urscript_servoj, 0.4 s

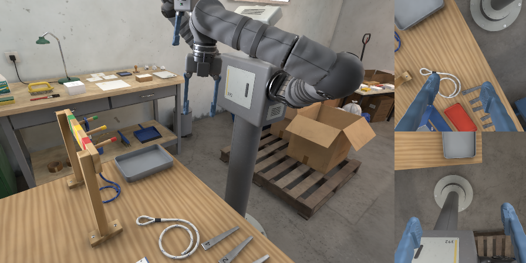R joints 144 29 -90 98 -89 136 -164, 327 -94 507, 0 0 -100, 17 -99 0, 124. L joints 121 45 -90 106 -109 128 -107, 452 197 359, 4 -3 -100, -82 57 -5, 65. Camera 808 716 627, -49 -73 -48, -84 55 3
servoj([2.5090, 0.5112, -1.5720, 1.7112, -1.5598, 2.3749, -2.8591]) # right
rq_move(0) # right
servoj([2.1117, 0.7894, -1.5704, 1.8498, -1.9081, 2.2356, -1.8631]) # left
rq_move(122) # left

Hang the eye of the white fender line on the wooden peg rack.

servoj([1.8640, 0.7930, -1.5649, 1.7797, -2.0477, 2.0337, -1.3580]) # left
rq_move(168) # left
